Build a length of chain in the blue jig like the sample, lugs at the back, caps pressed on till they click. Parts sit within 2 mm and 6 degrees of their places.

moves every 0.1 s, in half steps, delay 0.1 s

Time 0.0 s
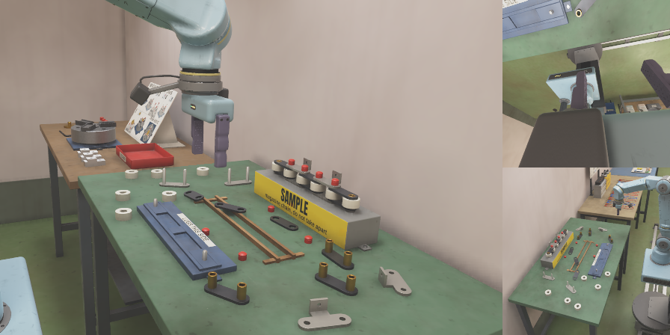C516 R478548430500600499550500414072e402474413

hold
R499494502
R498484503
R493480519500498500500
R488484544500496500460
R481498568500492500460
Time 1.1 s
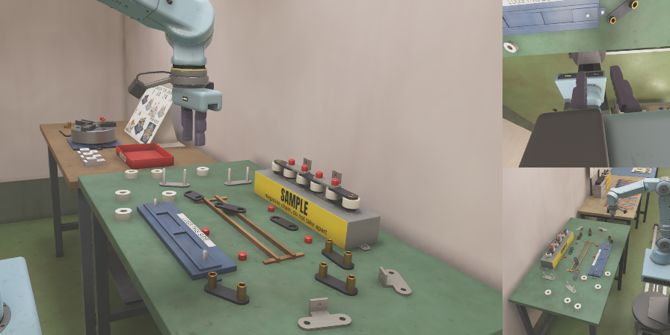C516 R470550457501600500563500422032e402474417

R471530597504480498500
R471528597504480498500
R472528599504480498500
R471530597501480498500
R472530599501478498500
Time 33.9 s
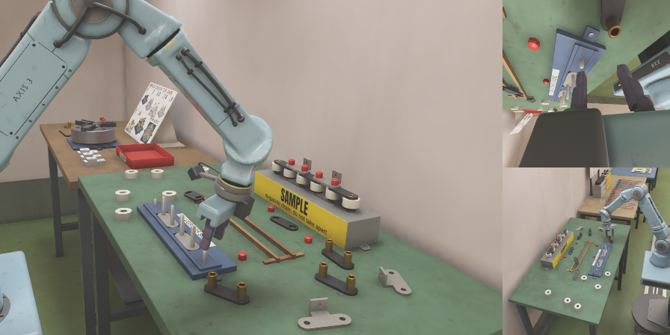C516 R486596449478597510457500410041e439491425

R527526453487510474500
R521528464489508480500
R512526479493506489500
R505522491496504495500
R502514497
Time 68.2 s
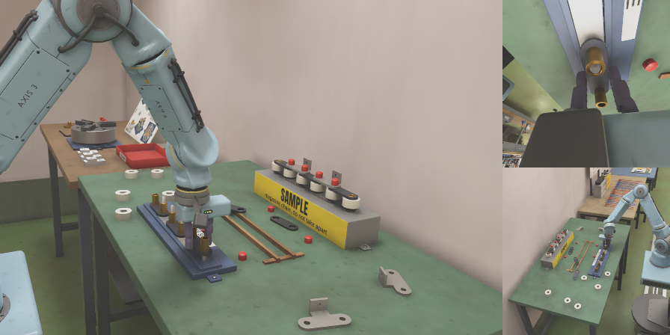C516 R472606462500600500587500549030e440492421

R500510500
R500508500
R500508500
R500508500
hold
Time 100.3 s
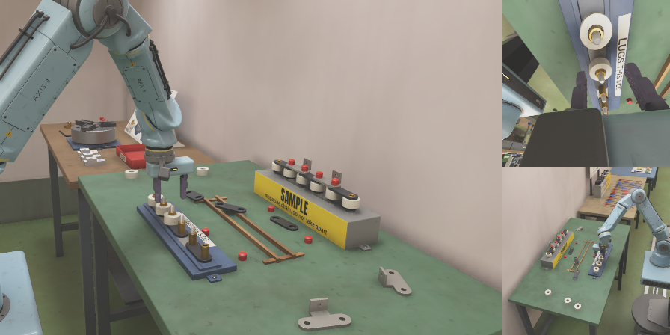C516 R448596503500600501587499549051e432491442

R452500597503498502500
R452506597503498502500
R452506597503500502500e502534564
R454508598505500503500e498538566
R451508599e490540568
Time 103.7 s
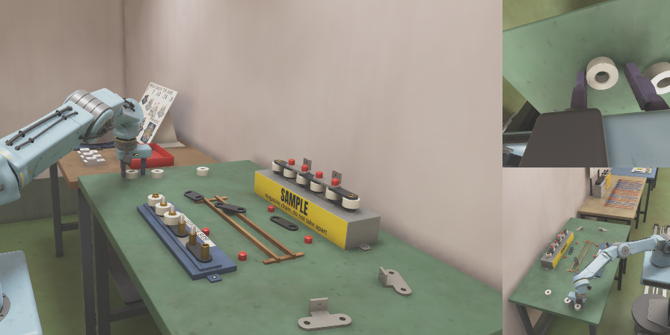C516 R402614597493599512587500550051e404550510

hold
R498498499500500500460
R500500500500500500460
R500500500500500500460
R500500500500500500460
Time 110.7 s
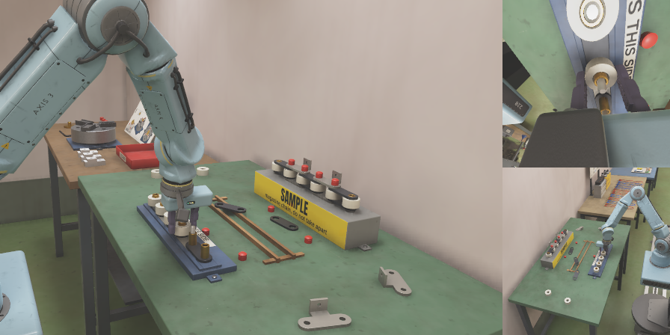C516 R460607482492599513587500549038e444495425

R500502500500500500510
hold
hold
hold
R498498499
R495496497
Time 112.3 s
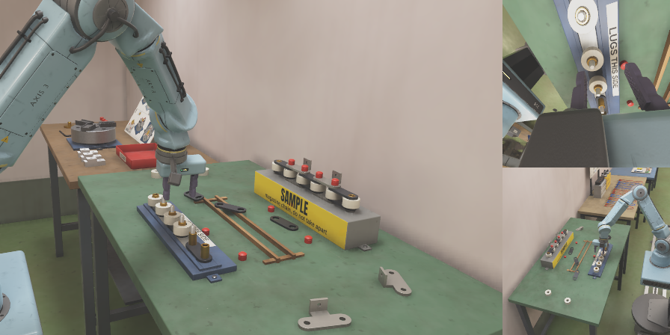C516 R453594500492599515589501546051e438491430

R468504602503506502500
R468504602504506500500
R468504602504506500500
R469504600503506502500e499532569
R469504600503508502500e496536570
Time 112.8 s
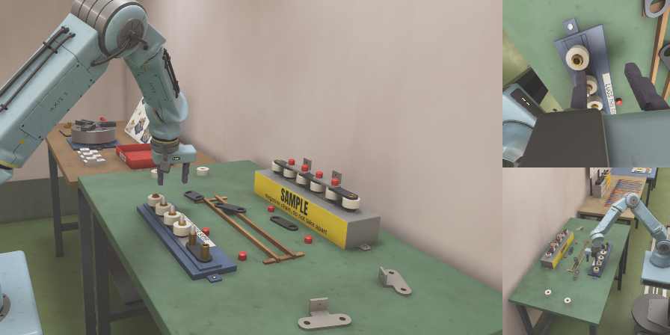C516 R445595528491598518591501540051e438498450

R468504602504508500500e490536573
R467504599503506499500
R470504598503506502500
R470506603503506502500
R470506603504506500500
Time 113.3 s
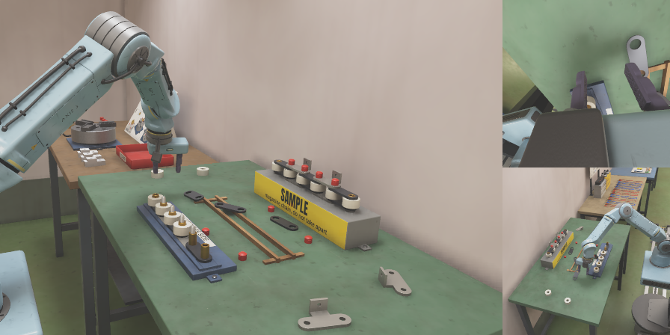C516 R436596556491597521594501534051e435508470

R468504602504506500500
R470504598504508500500
R470504598504508500500
R469506600502506501500
R475510585502504501500
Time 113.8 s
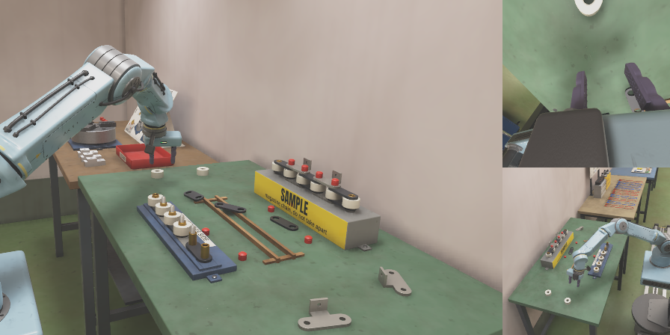C516 R428597584492597525596500528051e426524490

R479514571504504500500
R483514560504504500500
R487524550
R488536540500502500500
R494534522
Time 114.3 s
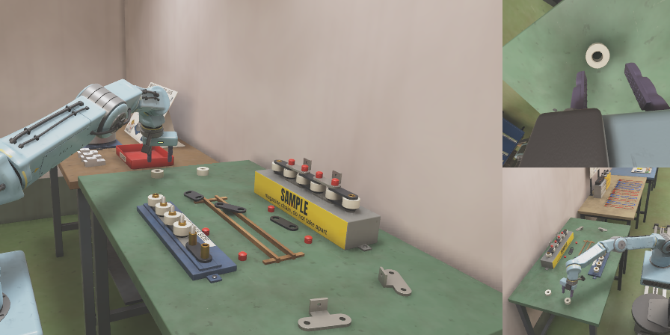C516 R422603601492596526597501526051e414546506

R498526508
R502514501
hold
hold
hold
hold
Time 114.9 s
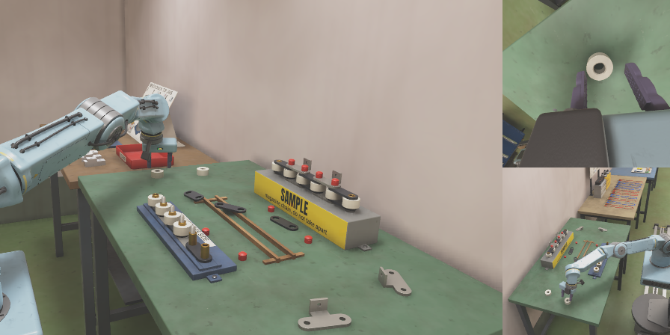C516 R422607603493596527597500525051e411554509

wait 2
R497508501
R497516501
R497524501
R500526500
R500524500
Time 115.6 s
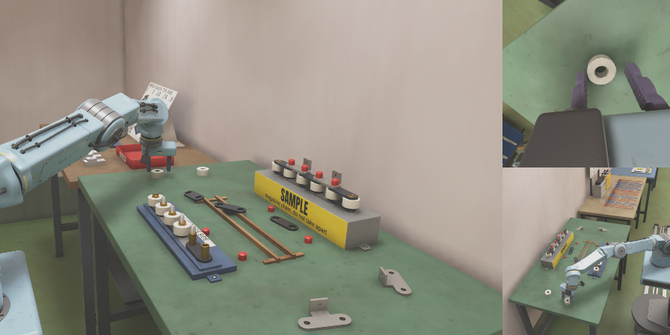C516 R421611603493596527597500525051e411555509

R500518500
R500508500
hold
R502500501501500498460
R500500500500500500460
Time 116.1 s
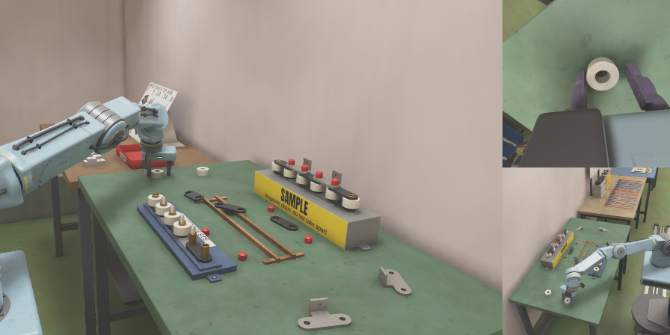C516 R421614603493596527597500525051e412556509

R500498500500500500460
R500500500500500500460
hold
hold
hold
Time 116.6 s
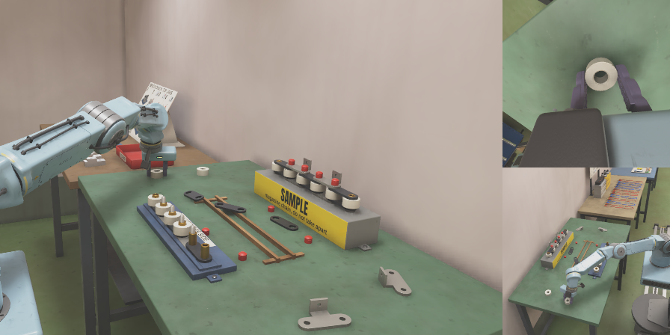C516 R421614603493596527597500525039e412556509

hold
R500488500
R502474497
R508466479
R514466460
R519468444500498500500
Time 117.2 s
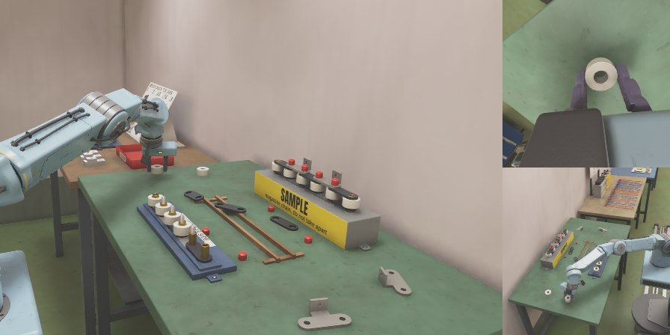C516 R423609600493596527597500525039e413550508

R521476433500496500500e555416442
R523480425500494500500
R529482411500494500500
R530484402500494500500
R534486399500494500500
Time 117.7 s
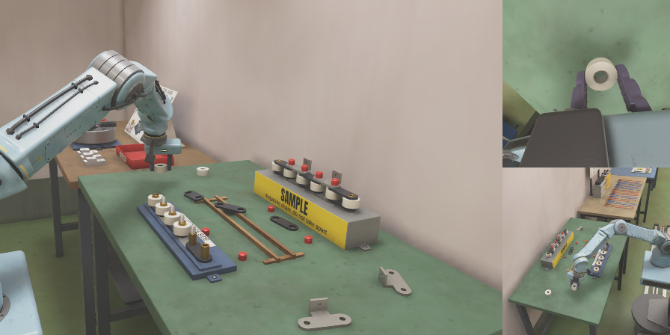C516 R429603579492596527596500529039e427527491

R535486397497494501500
R536486396497494501500
R535486397500494500500
R535486397500494500500
R536486396498494499500
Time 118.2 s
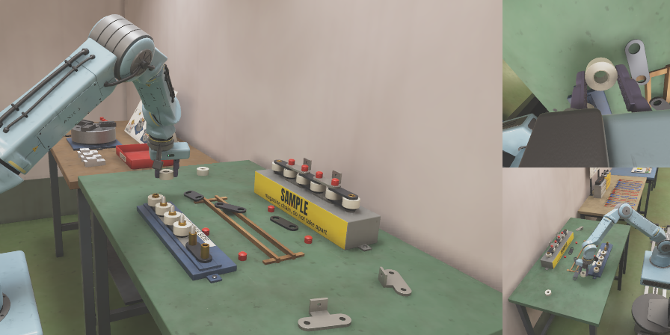C516 R439599551491596527594500534039e437510469

R535486397498492499500
R535486397499492502500e523470414
R535488400499494502500e521474413
R535488400500494500500e513476415
R535486397500494500500e507476414
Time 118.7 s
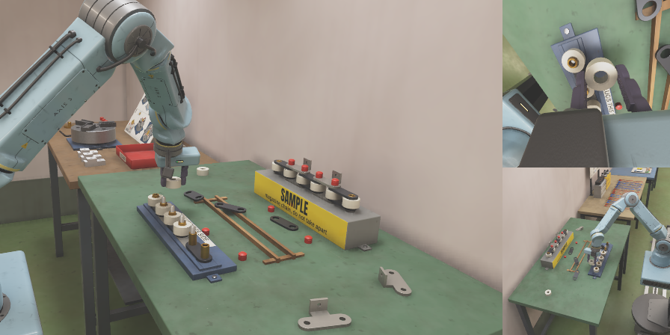C516 R448595523489596526592500540039e442500446

R535486397497494501500e504478414
R536486398497494501500
R535486400500494500500
R535488400500494500500
R536488398500494500500
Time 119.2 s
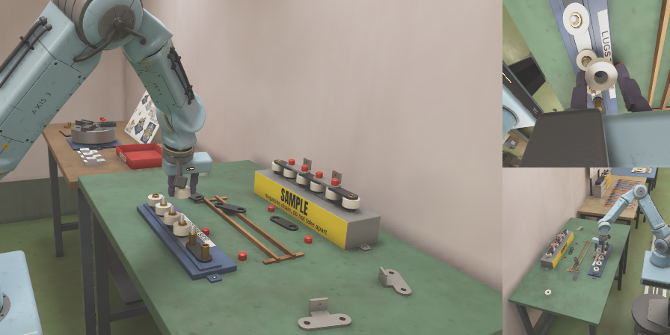C516 R458591495488596525589499545039e442493422

R535492400
R532498405499496502500
R526510425499496502500
R521520445
R510524471
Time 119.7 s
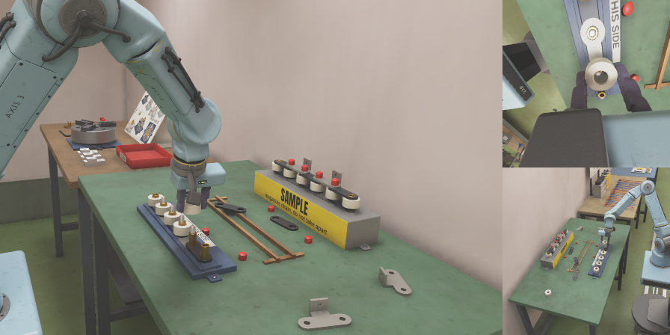C516 R466591471486596525588500548039e440492403

R503524490
hold
R500504500
hold
hold
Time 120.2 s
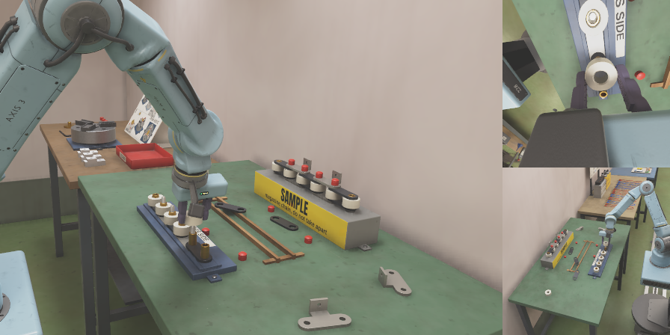C516 R467595468486596524588500548039e442494401

hold
R500500500
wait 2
R500502500
R502506501
R502508501
R500510500
R500510500
R500510500
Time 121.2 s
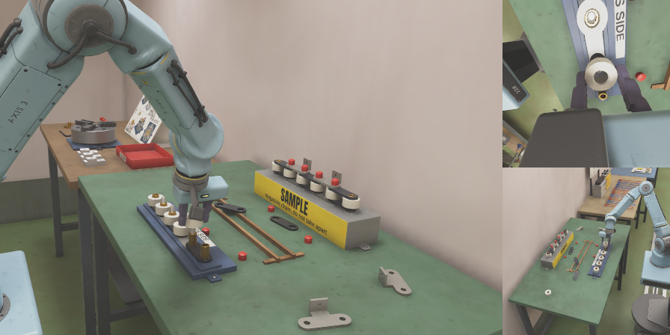C516 R467596469486596524588500548039e443495401

R500510500
R499510502
R500510500
R500510500
R500512500
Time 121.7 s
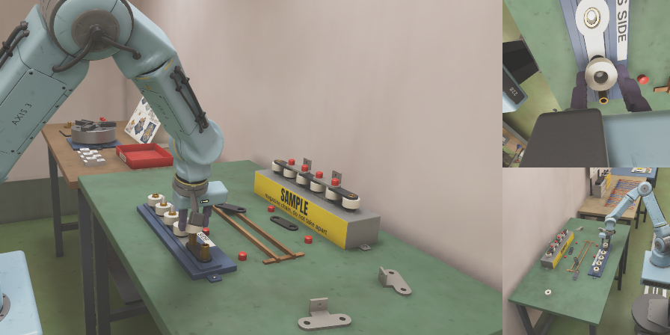C516 R467599469486596524587500548039e445496402

R500512500
R500510500
R500508500
R500510500
R500510500
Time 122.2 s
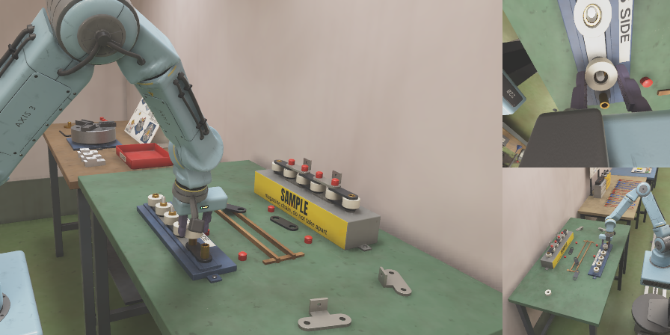C516 R467602469486596524588500548039e447497403

R501510498
R501510498
R500510500
R500510500
R500510500
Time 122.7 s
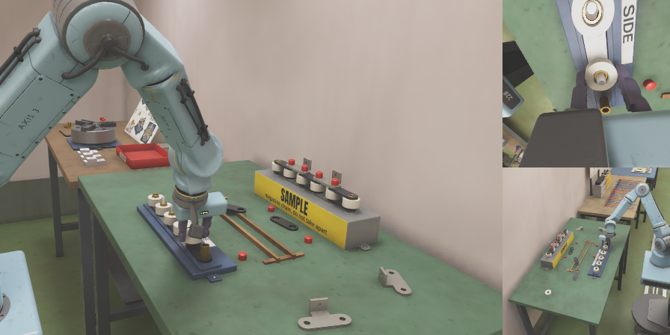C516 R467605469486596524588500548039e448499404

R500510500
R500508500
R500504500
hold
hold
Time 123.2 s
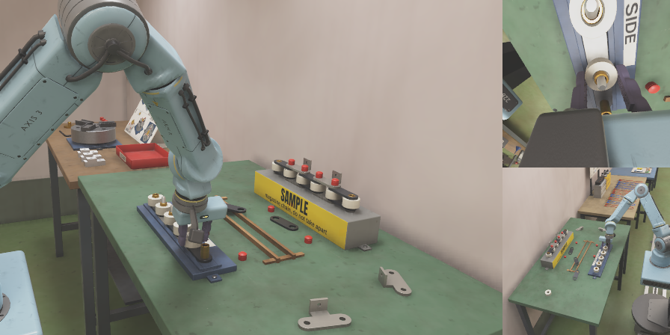C516 R467607469486596524587500548039e449500404

R500502500499500502515
R500502500499500502509
hold
hold
R500500500
R497498498
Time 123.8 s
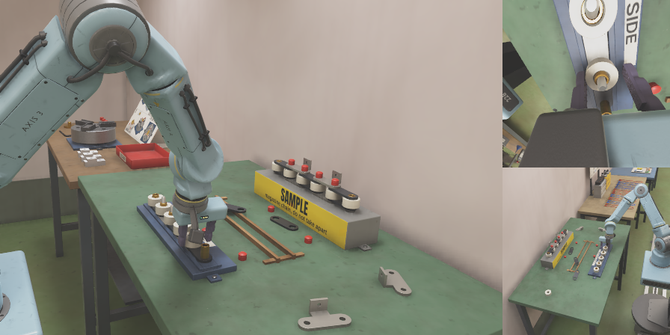C516 R467607469486596524587501548048e450500404

R497494498
R497486498
R498472499
R500454500
R500446500
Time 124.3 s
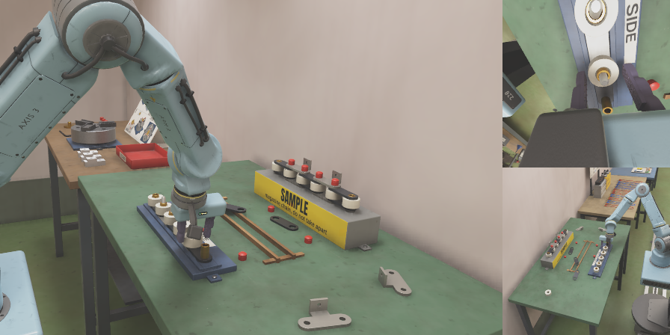C516 R466604468486596524588501548048e447498403

R500446500
R500456500
R500470500
R502484501
hold
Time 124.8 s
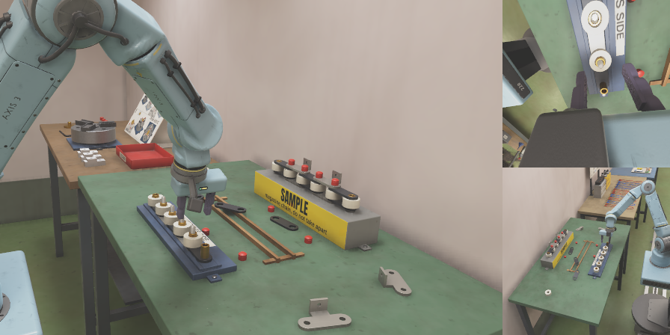C516 R466592468486596524588501548048e440492400

hold
hold
B500503500
B500514500
B501527500
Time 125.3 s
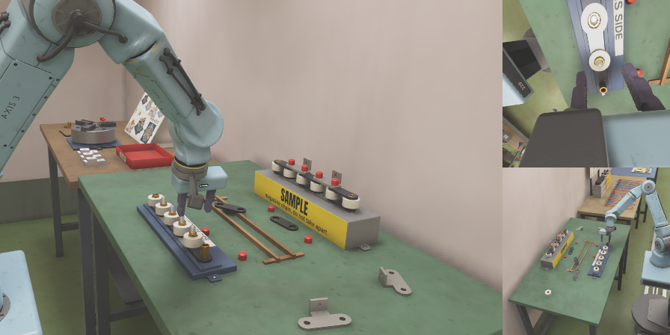C516 R466591469486596524588501548048e439492401

B501532500
R499500502 B500525500
hold
hold
hold
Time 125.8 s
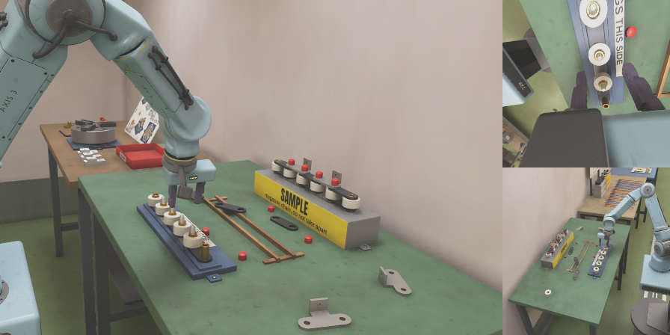C516 R460591479486596524588501548048e433492411

hold
hold
hold
R499490502
R499480509
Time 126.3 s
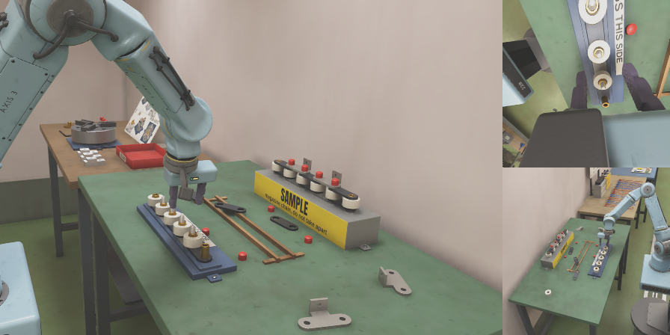C516 R461590479486596524588501548048e434492411

R498476531500502500500
R497480556502504501503
R496490581505510503500
R497500596507514504500
R496508605508518502500
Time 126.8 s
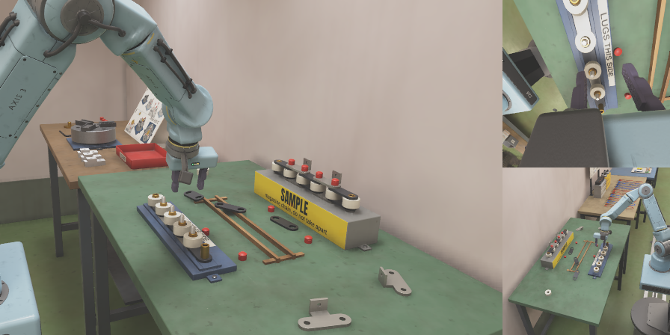C516 R460586493486595527590501544048e434492417

R495510606508518502500
R495510606510518503500
R498512606510518503500
R497512603509518501500
R496512605509518501500
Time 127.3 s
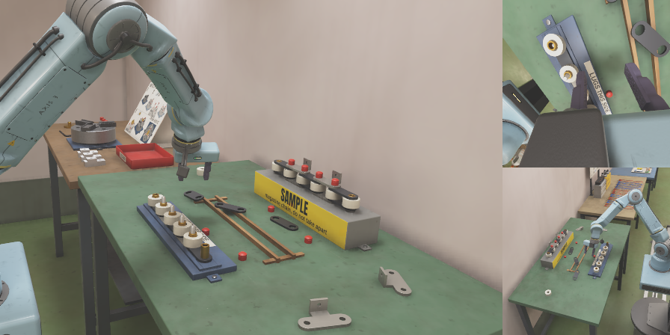C516 R459589522488592536596501528051e441498436

R496512605509518501500
R496510605509520501500
R496510605509520501500
R498512606509518501500
R499512604509518501500
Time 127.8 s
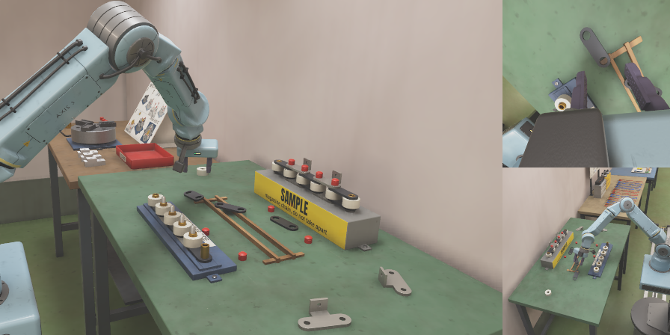C516 R458592551494589545599501511051e441504458

R498512606509518501500
R498512606510518499500
R498512606510520499500
R498512606510520499500
R500512602508518498500
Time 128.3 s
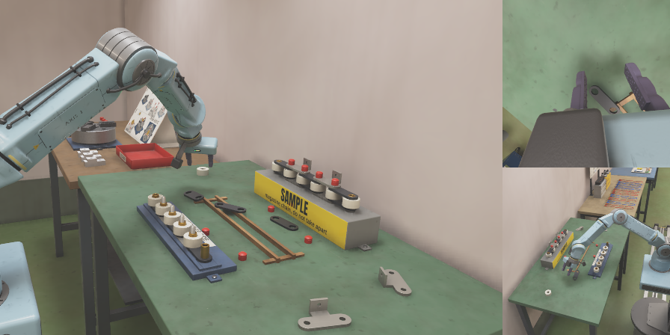C516 R457596580503585552600501494051e436515481

R500512602508518498500
R499512604510518499500
R501514593508518498500
R504518584506516497500
R500522574505510499500
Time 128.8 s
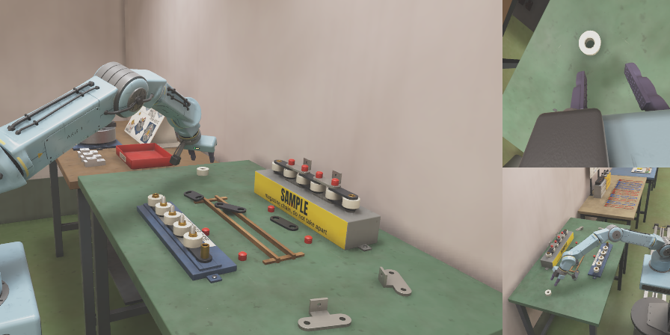C516 R457600607513581557597500478051e427533502

R501528558503506499500
R504526537503504499500
R502524517
R502514504
hold
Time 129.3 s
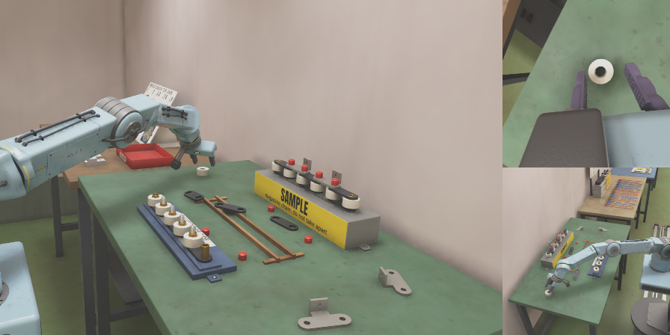C516 R457606618515580558596501474051e420553513

hold
hold
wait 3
R500508500
R500516500499500497500
R500524500
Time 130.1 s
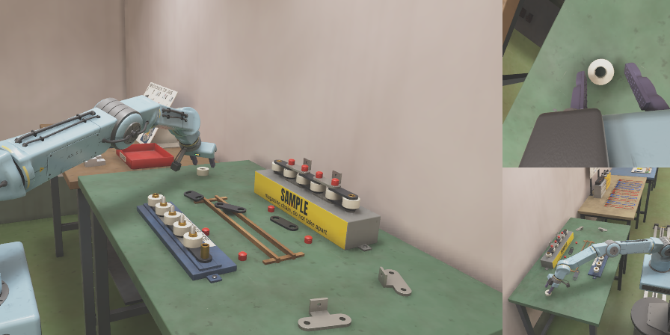C516 R457608619516580558596500474051e421554513

R500526500
R500524500
R500518500
R500508500
hold
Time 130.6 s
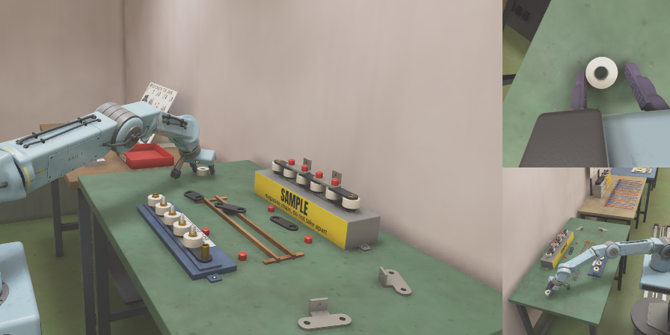C516 R457613619516580558596499474051e421557514

R500500500500502500460
R500500500500500500460
R500500500500500500460
R502500501500500500460
hold
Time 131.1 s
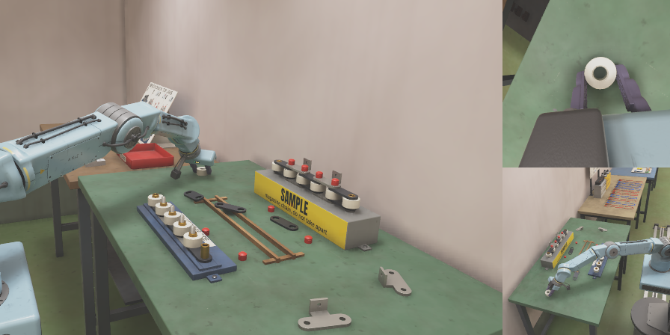C516 R457613619517580558596499473038e421557514

R500500500
hold
hold
hold
R500488500
R499474497
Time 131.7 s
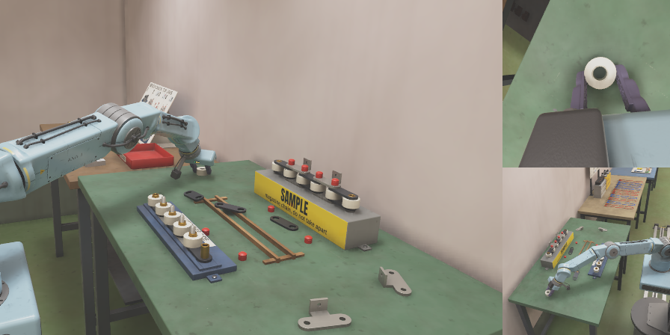C516 R457613619517580558596499474038e421557514

R501462487
R503456472
R505460452500496500500
R507472437500492500500
R508480423499490502500
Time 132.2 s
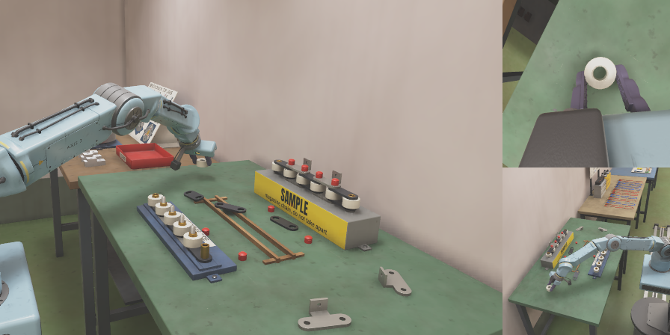C516 R458604613516580558597499475038e423542508

R509482410499488502500e547422423
R509486401500486500500e552430415
R510490397500484500500
R510490397500484500500
R512490396500484500500
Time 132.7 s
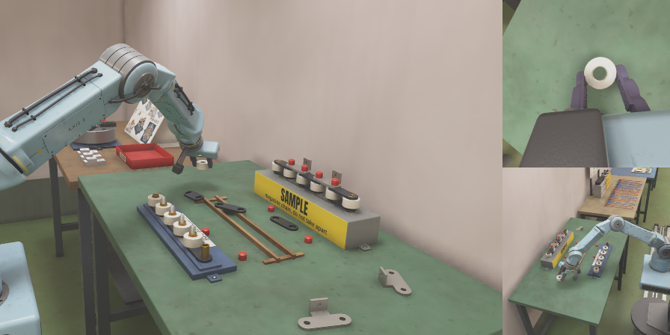C516 R460600588509580560599499486038e435521487

R511490398500484500500
R512492393497484501500
R511490395499484502500
R513492394500482500500
R513490394500482500500
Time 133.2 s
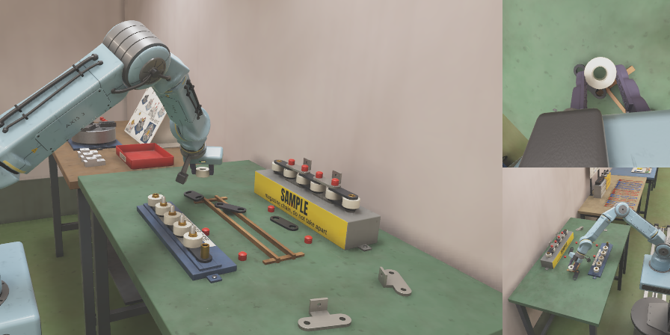C516 R463597559500580560600499500038e446512461

R512490396500484500500
R513492394500484500500
R514492393499484502500
R513492394499484502500
R512490396500484500500
